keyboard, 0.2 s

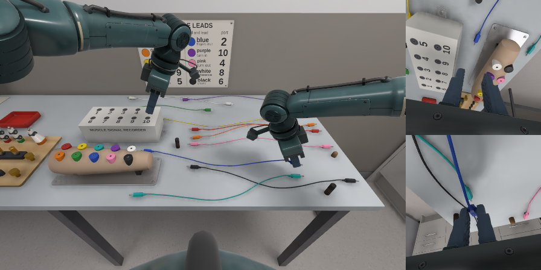R 272 416 349, 49 87 -4, 8 0 100, 13. L -151 294 452, -41 91 -2, 4 0 -100, 28. Base. Head 0 42. Camera 486, 0 67 74, 100 0 0

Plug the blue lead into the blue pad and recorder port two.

R> x13 L> f2 s3 j7
